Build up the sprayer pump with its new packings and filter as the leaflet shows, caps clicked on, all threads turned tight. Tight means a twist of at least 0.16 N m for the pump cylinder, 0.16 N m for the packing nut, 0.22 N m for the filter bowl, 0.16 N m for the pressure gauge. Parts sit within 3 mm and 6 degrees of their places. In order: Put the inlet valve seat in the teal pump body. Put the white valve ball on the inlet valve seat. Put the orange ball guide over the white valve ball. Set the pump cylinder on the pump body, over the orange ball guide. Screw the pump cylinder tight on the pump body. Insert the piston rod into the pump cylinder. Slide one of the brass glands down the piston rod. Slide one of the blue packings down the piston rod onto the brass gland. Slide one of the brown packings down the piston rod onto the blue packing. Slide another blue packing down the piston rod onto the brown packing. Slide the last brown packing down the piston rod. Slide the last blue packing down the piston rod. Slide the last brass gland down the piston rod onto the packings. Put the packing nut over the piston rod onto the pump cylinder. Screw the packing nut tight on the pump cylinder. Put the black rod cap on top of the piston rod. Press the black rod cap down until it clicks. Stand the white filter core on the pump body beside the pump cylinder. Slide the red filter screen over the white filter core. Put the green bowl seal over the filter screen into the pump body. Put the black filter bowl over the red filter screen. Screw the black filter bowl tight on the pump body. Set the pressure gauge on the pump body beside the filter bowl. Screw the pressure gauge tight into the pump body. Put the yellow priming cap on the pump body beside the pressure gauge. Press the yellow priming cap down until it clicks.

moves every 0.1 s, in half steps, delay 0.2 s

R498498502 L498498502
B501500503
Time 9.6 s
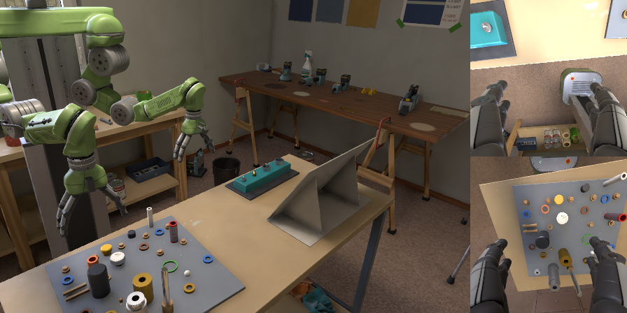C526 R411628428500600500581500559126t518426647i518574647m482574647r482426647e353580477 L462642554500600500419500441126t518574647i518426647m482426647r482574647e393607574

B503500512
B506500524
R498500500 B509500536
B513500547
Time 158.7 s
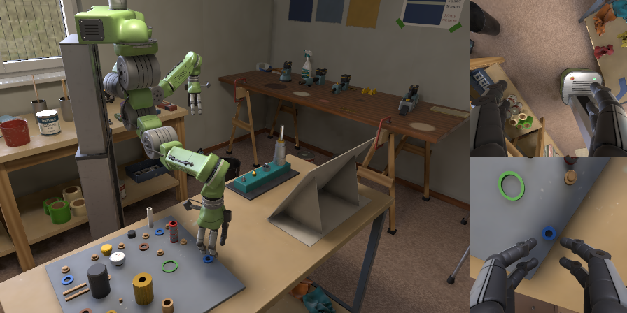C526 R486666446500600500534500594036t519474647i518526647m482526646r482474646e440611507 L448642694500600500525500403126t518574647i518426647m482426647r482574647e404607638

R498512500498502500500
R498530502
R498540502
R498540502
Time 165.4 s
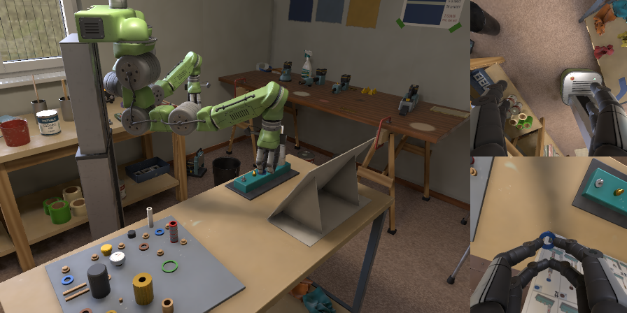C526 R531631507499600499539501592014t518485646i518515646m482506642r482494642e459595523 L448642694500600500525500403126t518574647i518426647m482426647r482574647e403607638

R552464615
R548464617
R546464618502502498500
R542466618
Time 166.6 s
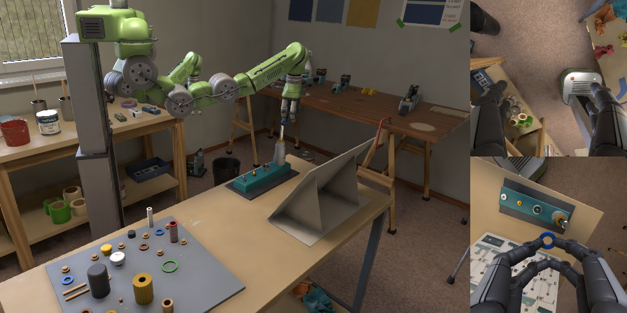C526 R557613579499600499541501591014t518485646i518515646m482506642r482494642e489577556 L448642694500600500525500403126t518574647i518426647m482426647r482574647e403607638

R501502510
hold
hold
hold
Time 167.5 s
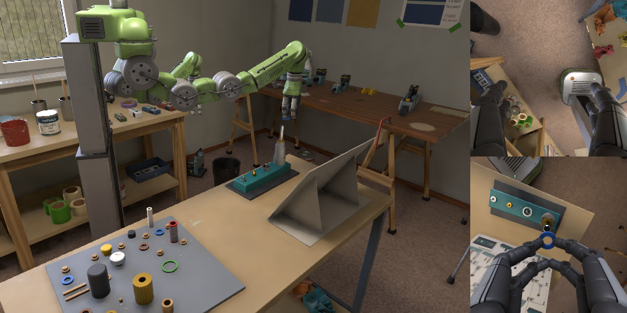C526 R560613589500600500541500591014t518485646i518515646m482506642r482494642e492576561 L448642694500600500525500403126t518574647i518426647m482426647r482574647e403607638

hold
hold
R490506501
R482514504
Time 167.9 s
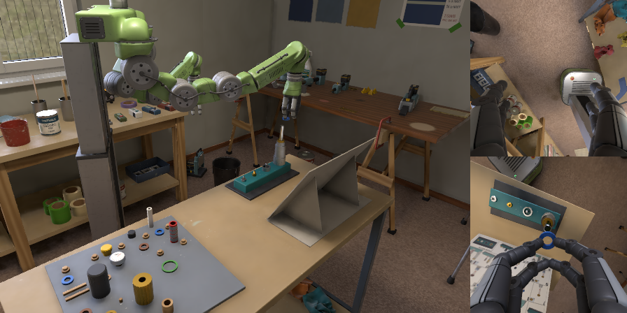C526 R560613588500600500541500591014t518485646i518515646m482506642r482494642e492577561 L448642694500600500525500403126t518574647i518426647m482426647r482574647e403607638

R482522504e488518501
R486526501e490516499
R490524499e494512499
R494520499e498510500
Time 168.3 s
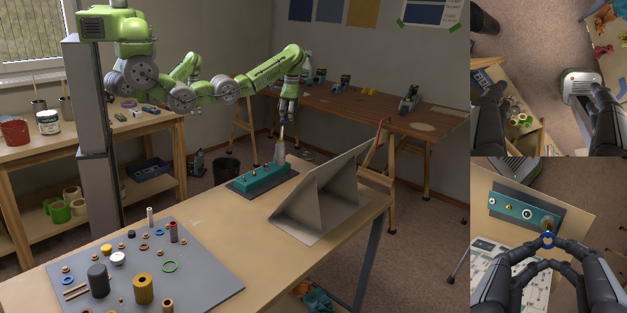C526 R557617589500600500541500591014t518485646i518515646m482506642r482494642e490579561 L448642694500600500525500403126t518574647i518426647m482426647r482574647e403607638

R496520498e500510500
R498528498e498514500
R498538498e498520498
R496548498e494528497
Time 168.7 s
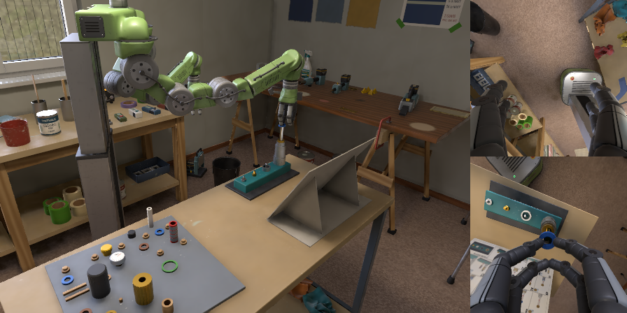C526 R556621589500600500541500591014t518485646i518515646m482506642r482494642e489582561 L448642694500600500524500403126t518574647i518426647m482426647r482574647e403607638

R496552498
R498550498
R498540498
R496530498
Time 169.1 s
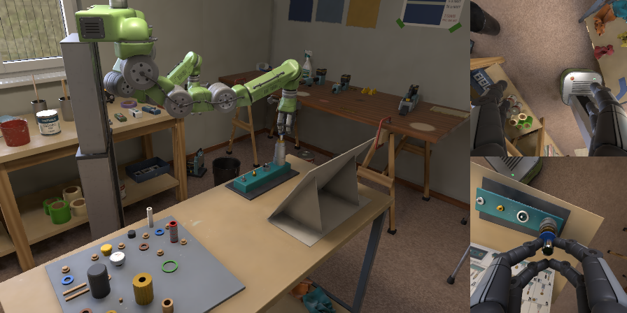C526 R556632590500600500541500591014t518485646i518515646m482506642r482494642e488587561 L448642694500600500525500403126t518574647i518426647m482426647r482574647e403607638

R498514498
R498506498
hold
hold
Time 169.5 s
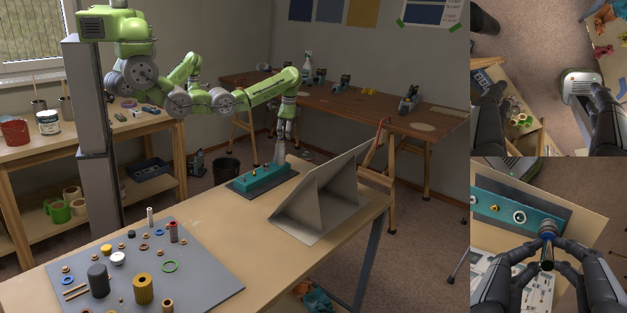C526 R556637589500600500542500591014t518485646i518515646m482506642r482494642e487591560 L448642694500600500525500403126t518574647i518426647m482426647r482574647e403607638

Rt500513495i500482492m500493497r500507497
Rt500510496i500485494m500496499r500504499
Rt500501499i500496498m500506502r500494502
Rt500493500i500506500m500515504r500484504
Rt500491501i500509501m500517504r500483504
Rt500491501i500510501
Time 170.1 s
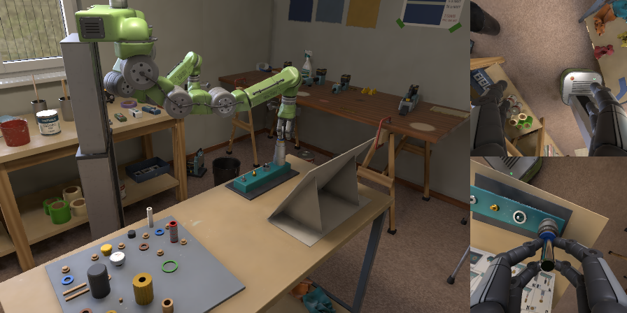C526 R557637589500600500541500591014t518485646i518515646m482508643r482492643e487591560 L448642694500600500525500403126t518574647i518426647m482426647r482574647e403607638

Ri500506501r500494501
Rt500499500i500502500
hold
hold
R496472498t500498500i500502500m500502500r500498500
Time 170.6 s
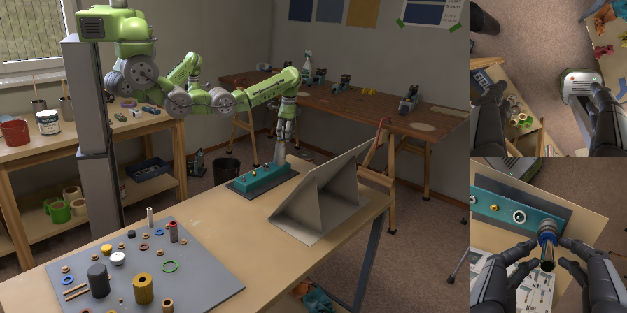C526 R557637589500600500541500591033t518476647i518524647m482524647r482476647e487592560 L448642694500600500525500403126t518574647i518426647m482426647r482574647e403607638

R496444498
R498416498m500502500r500498500
R498406496
R499418490
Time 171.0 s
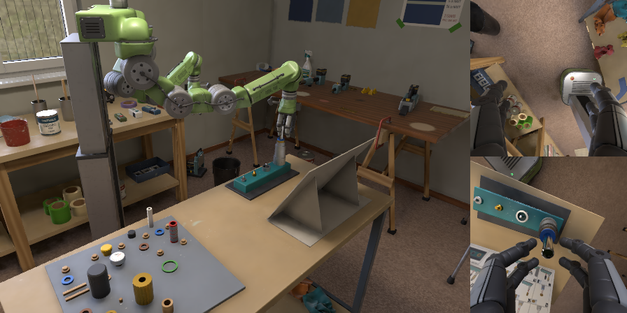C526 R556630589500600500541500591036t518474647i518526647m482525647r482475647e487589561 L448642694500600500525500403126t518574647i518426647m482426647r482574647e403607638

R500446476
R503478444500496500500
R506500410500492500500
R504514384500490500500
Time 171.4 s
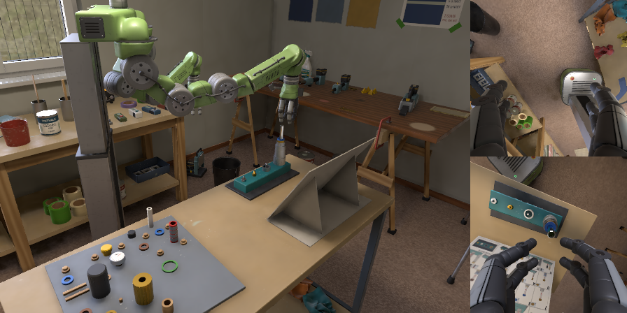C526 R557615586500600500541500591036t518474647i518526647m482526647r482474647e489578560 L448642694500600500525500403126t518574647i518426647m482426647r482574647e403607638

R501516372500488502500
R493516367500488502500
R487516368498488500500
R481518372498488500500
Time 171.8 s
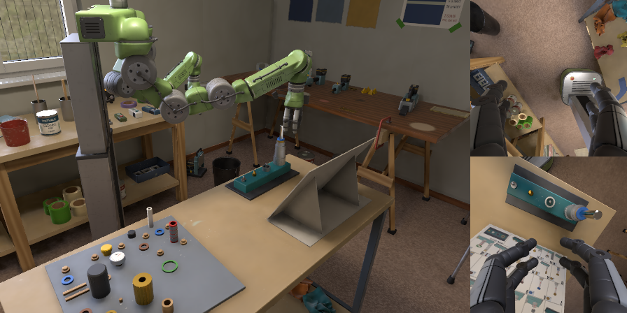C526 R558618562500600500534500594036t518474647i518526647m482526647r482474647e487580548 L448642694500600500525500403126t518574647i518426647m482426647r482574647e403607638

R475518373498486500500
R467518373500486500500
R461518374500486500500
R454518378498488502500
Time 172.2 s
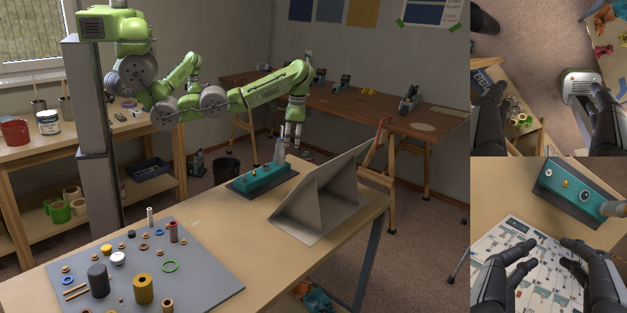C526 R554622535500600500525500597036t518474647i518526647m482526647r482474647e482584535 L448642694500600500525500403126t518574647i518426647m482426647r482574647e403607638

R448520381498488502500
R439520386498486502500
R433520388498486500500
R427522393498486500500
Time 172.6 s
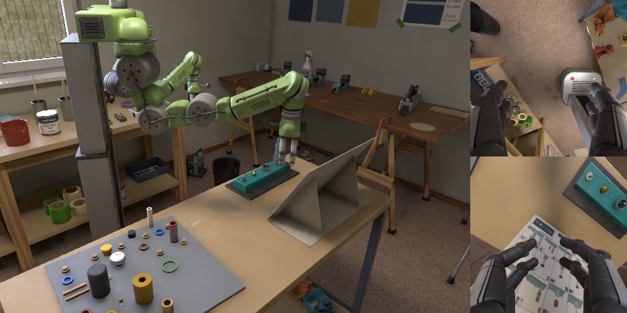C526 R545626509500600500515500599036t518474647i518526647m482526647r482474647e473587524 L448642694500600500525500403126t518574647i518426647m482426647r482574647e403607638

R420522399500486502500
R414522404500486502500
R407524410498486500500
R401526417498486500500e443530483
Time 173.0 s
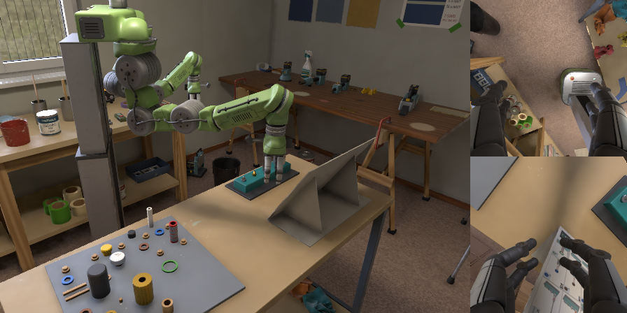C526 R531630489500600500506500600036t518474647i518526647m482526647r482474647e462591516 L448642694500600500525500403126t518574647i518426647m482426647r482574647e403607638

R396526423500486502500
R392526431500484502500
R389526438498484502500
R384530450498484502500
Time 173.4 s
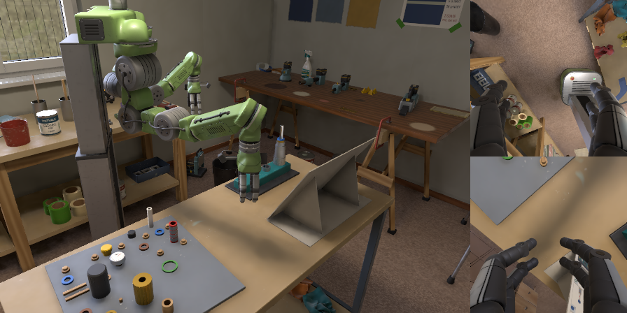C526 R508636469501600501494499600036t518474647i518526647m482526647r482474647e450596512 L448642694500600500525500403126t518574647i518426647m482426647r482574647e403607638

R379530458500484502500
R376532467500484502500
R375536477500482502500
R374538489500482502500
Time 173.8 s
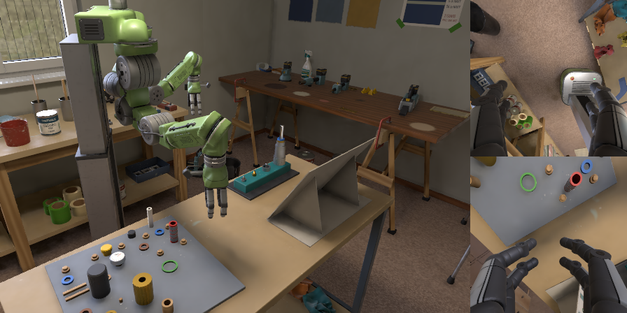C526 R484643459501600500482500598036t518474647i518526647m482526647r482474647e437601514 L448642694500600500525500403126t518574647i518426647m482426647r482574647e404607638

R374540497500482502500
R375544509498482502500
R380550520500482502500
R393554527500482502500
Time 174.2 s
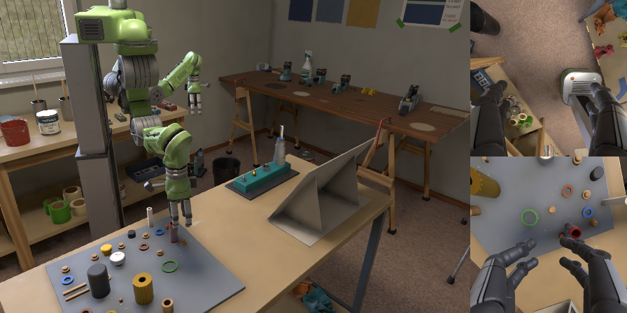C526 R461650456501600500471500596036t518474647i518526647m482526647r482474647e426606522 L448642694500600500525500403126t518574647i518426647m482426647r482574647e404607638

R409556528500484502500
R440550523500490502500
R467542515
R485524507
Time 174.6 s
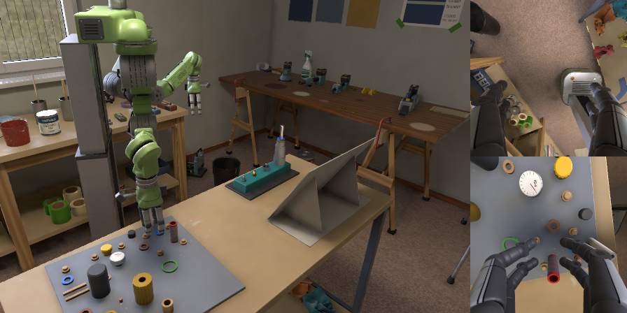C526 R437662462501600500458501591036t518474647i518526647m482526647r482474647e420610535 L448642694500600500525500403126t518574647i518426647m482426647r482574647e403607638

hold
hold
R500500500
hold
hold
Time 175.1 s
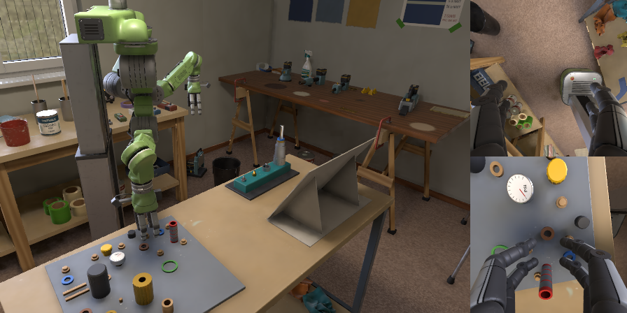C526 R434666463500600500458500591036t518474647i518526647m482526647r482474647e419612538 L448642694500600500525500403126t518574647i518426647m482426647r482574647e404607638

R500500500
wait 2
R500516500
R502532498e500528500 Le500498500
R502542498
R500542498
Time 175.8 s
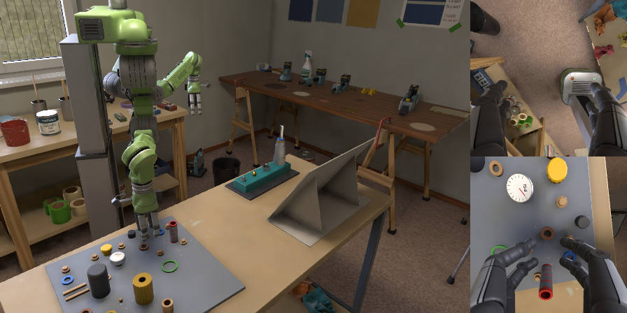C526 R434667463500600500458500591036t518474647i518526647m482526647r482474647e419613538 L448642694500600500525500403126t518574647i518426647m482426647r482574647e404607638

R498536500
R498528502
R498514500
hold
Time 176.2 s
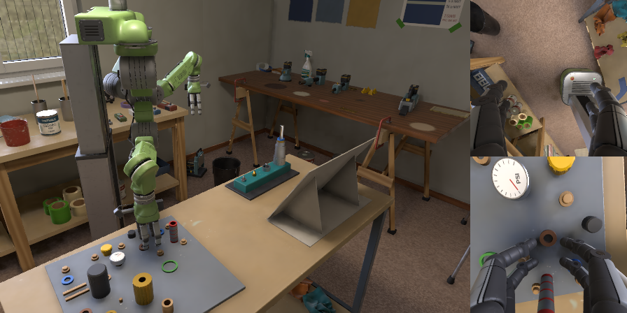C526 R435676463500600500458500591036t518474647i518526647m482526647r482474647e419618538 L448642694500600500524500403126t518574647i518426647m482426647r482574647e403607638

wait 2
Rt500506500i500494500m500494500r500506500
Rt500512500i500489500m500488500r500512500
Rt500512500i500488500m500487500r500513500
Rt500502499i500497499m500496499r500504499
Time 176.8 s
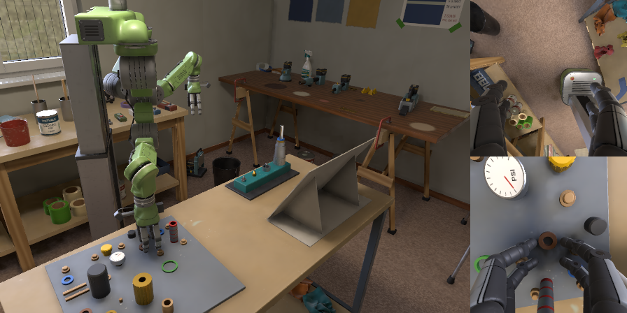C526 R434677463500600500458500591036t518474647i518526647m482526647r482474647e419619538 L448642694500600500525500403126t518574647i518426647m482426647r482574647e403607638

Rt500504497i500491496m500495497r500505497
hold
Rt500508498i500490497m500493498r500507498
Ri500492498m500494498r500507498
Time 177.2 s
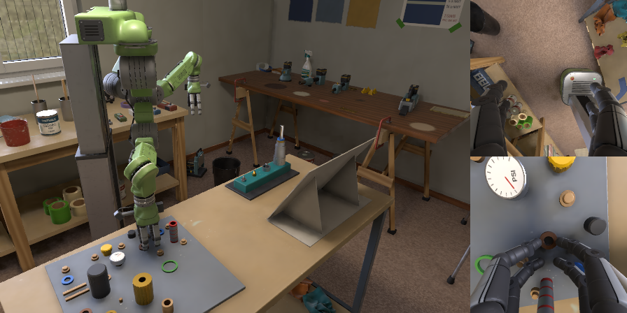C526 R434677463500600500458500591020t518482646i518518646m482515646r482485646e419619538 L448642694500600500525500403126t518574647i518426647m482426647r482574647e403607638

Rt500507498i500491497m500494498r500506498
Rt500507497i500489496m500495498r500505498
Rt500508497i500488496m500495498r500505498
Rt500509497i500486495m500494498r500505498
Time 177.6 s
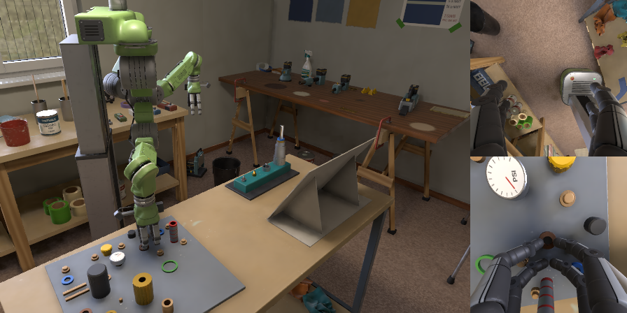C526 R434677463500600500458500591014t518485646i518515645m482508643r482493643e419619538 L448642694500600500525500403126t518574647i518426647m482426647r482574647e403607638

Rt500510496i500485494m500494497r500506497
Rt500511496i500484494m500493497r500507497
R500490500t501512495i500483493m500492496r500508496
R500468500t501513495i500482492m500491496r500509496
R504444494
R515426491
